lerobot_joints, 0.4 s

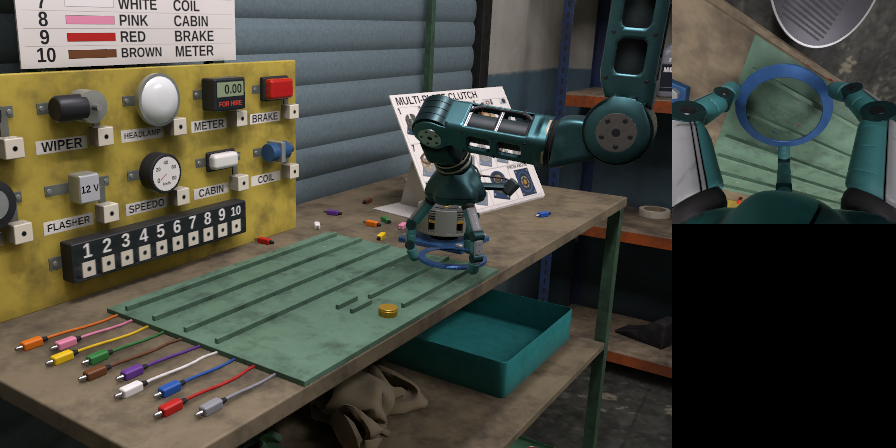R joints -10 -5 101 -40 -101 -86, 347 -22 40, 0 0 -100, 0 100 0, 108, tips 0 -63 153, 55 32 152, -53 31 152. Torso joints 837. Base. Camera -205 1055 414, 57 -78 -26, -80 -60 1
{"j1.pos": -10.2, "j2.pos": -4.6, "j3.pos": 100.6, "j4.pos": -40.1, "j5.pos": -101.3, "j6.pos": -85.9, "grip.pos": 73, "thumb_x.pos": 0.0, "thumb_y.pos": -62.8, "thumb_z.pos": 153.0, "index_x.pos": 54.6, "index_y.pos": 31.5, "index_z.pos": 152.5, "middle_x.pos": -53.5, "middle_y.pos": 30.9, "middle_z.pos": 152.4, "t1.pos": 837.0, "forward.pos": 0.0, "left.pos": 0.0, "turn_left.pos": 0.0}

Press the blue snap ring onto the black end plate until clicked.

{"j1.pos": -3.3, "j2.pos": -1.0, "j3.pos": 105.2, "j4.pos": -41.3, "j5.pos": -105.2, "j6.pos": -94.1, "grip.pos": 63, "thumb_x.pos": 0.0, "thumb_y.pos": -31.1, "thumb_z.pos": 149.7, "index_x.pos": 12.1, "index_y.pos": 6.0, "index_z.pos": 143.5, "middle_x.pos": -11.5, "middle_y.pos": 4.9, "middle_z.pos": 142.4, "t1.pos": 837.1, "forward.pos": 0.0, "left.pos": 0.0, "turn_left.pos": 0.0}
